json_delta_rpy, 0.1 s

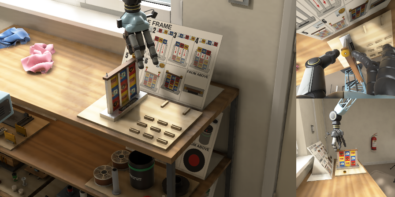R 686 -282 214, 1 0 -100, -56 -83 0, 35, tips 0 -30 176, 30 112 167, 0 28 178, -30 111 168. Camera -780 -1180 1075, 73 42 -53, 48 -88 -3

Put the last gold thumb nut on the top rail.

{"arm": {"grip": 0.24, "index": {"index_x": 0.0, "index_y": 3.7, "index_z": -2.4}, "ring": {"ring_x": 0.0, "ring_y": 2.3, "ring_z": -2.3}}}
